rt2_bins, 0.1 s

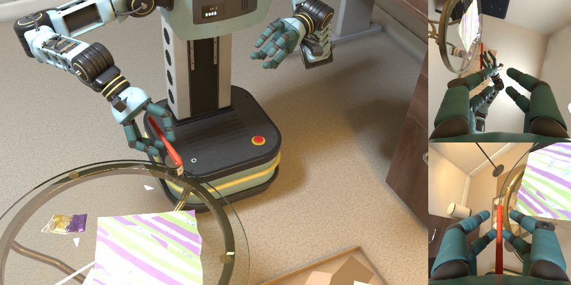R 532 -336 759, 69 42 -59, 2 -83 -56, 31, tips 19 -23 131, 19 23 131, -19 11 128, -19 -11 129. L 433 -51 842, 44 -90 -2, 25 10 96, 21, tips 19 19 131, 19 -19 131, -19 -18 131, -19 19 131. Camera 1339 -566 1550, -66 29 -69, 40 92 0

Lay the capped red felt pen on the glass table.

0 132 128 127 118 124 127 185 128 128 128 128 128 128 128 128 128 128 128 128 128 128 128 128 128 128 206 128 128 128 128 128 128 128 128 128 128 128 128
